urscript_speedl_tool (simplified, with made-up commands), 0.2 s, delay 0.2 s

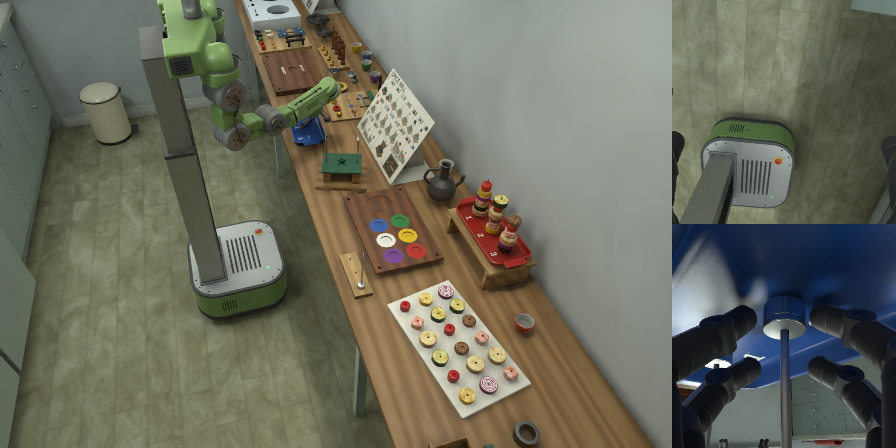R -145 1258 1895, -48 82 32, -56 0 -83, 31, tips 18 -23 147, 18 23 147, -18 23 146, -18 -23 147. L -630 1208 2401, 0 100 0, 92 0 38, 126, tips 18 74 147, 18 -74 147, -18 -74 147, -18 74 147. Base. Camera 2141, 0 71 70, 100 0 0

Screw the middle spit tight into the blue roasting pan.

right: speedl(in_tool([0.005, 0.011, -0.002, -0.65, 0.01, -0.93]), a=5)
right: rq_move(199)
right: set_thumb([0.000, 0.011, 0.000])
right: set_index([0.000, -0.013, 0.000])
right: set_middle([0.000, -0.010, 0.000])
right: set_ring([0.000, 0.011, 0.001])
left: speedl(in_tool([0.002, 0.001, 0.001, 0.00, 0.00, 0.00]), a=5)
left: rq_move(0)
left: set_thumb([0.000, 0.000, 0.000])
left: set_index([0.000, 0.000, 0.000])
left: set_middle([0.000, 0.000, 0.000])
left: set_ring([0.000, 0.000, 0.000])
set_base([0.000, 0.000, 0.00])
